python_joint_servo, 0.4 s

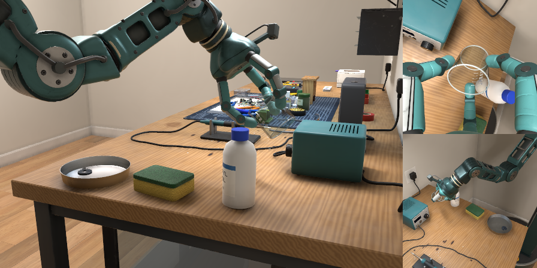R joints -66 35 83 -15 -71 144, 416 482 139, 61 -10 -78, -8 -99 7, 53, tips 0 -35 152, 31 18 152, -30 17 152. Torso joints 605. Camera 574 -190 270, -38 89 -25, 92 39 0
arm.servo_j([-1.160, 0.617, 1.447, -0.269, -1.231, 2.517])
arm.gripper.move(0.053)
arm.move_thumb(0.000, -0.035, 0.152)
arm.move_index(0.031, 0.018, 0.152)
arm.move_middle(-0.030, 0.017, 0.152)
torso.move(0.605)

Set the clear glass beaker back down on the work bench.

arm.servo_j([-0.950, 0.740, 1.262, 0.043, -1.191, 2.543])
arm.gripper.move(0.038)
arm.move_thumb(0.000, -0.021, 0.148)
arm.move_index(0.017, 0.005, 0.146)
arm.move_middle(-0.017, 0.007, 0.147)
